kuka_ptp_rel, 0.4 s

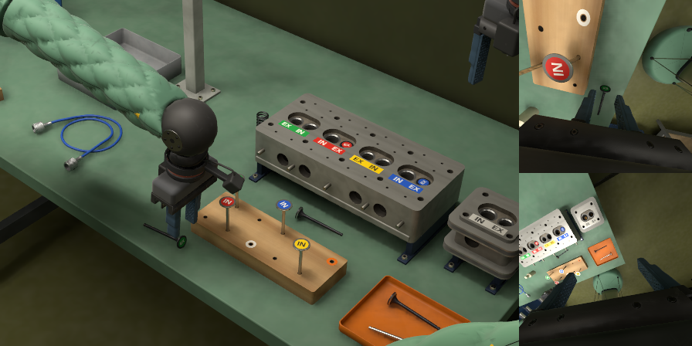R joints 112 32 -91 79 -74 104 -131, 870 -156 425, 0 0 -100, 0 -100 0, 110. L joints 106 53 -117 126 -91 79 -5, 611 239 60, -3 10 -99, -97 -25 0, 35. Torso joints 634. Camera 31 -675 1040, 49 60 -63, 78 -62 2

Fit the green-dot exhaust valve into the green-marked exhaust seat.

R: PTP_REL {A1 0.06, A2 0.03, A3 0.03, A4 0.05, A5 0.03, A6 0.04, A7 0.03}
L: PTP_REL {A1 -2.23, A2 -0.34, A3 -1.73, A4 -0.44, A5 -3.47, A6 -2.65, A7 0.77}
